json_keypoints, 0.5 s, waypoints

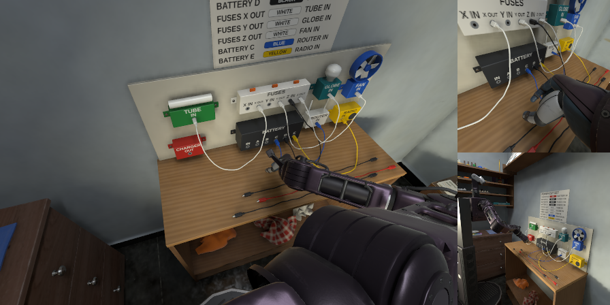R 349 -407 930, 52 20 -83, 18 -98 -12, 12, tips 13 22 105, 13 57 105, 6 36 62, -9 34 55, -18 33 50. Base. Head -37 50. Camera 111 -50 1499, 51 -38 -77, -60 -80 0
{"arm": {"points": [286.2, -431.2, 1029.7, 345.8, -391.7, 932.1, 351.6, -422.5, 928.3], "thumb": [12.7, 22.1, 104.5], "index": [12.5, 56.5, 105.1], "middle": [5.5, 36.3, 62.1], "ring": [-8.6, 33.7, 55.4], "little": [-18.2, 32.6, 50.1]}, "base": [0.0, 0.0, 0.000], "head": [-0.648, 0.880]}

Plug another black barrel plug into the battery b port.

{"arm": {"points": [308.7, -407.8, 1007.8, 342.1, -349.4, 907.2, 363.4, -372.4, 905.8], "thumb": [12.8, 21.4, 104.7], "index": [12.4, 56.2, 105.8], "middle": [5.2, 36.4, 61.8], "ring": [-8.6, 33.6, 55.4], "little": [-17.8, 32.7, 49.6]}, "base": [-0.1, -0.1, 0.000]}
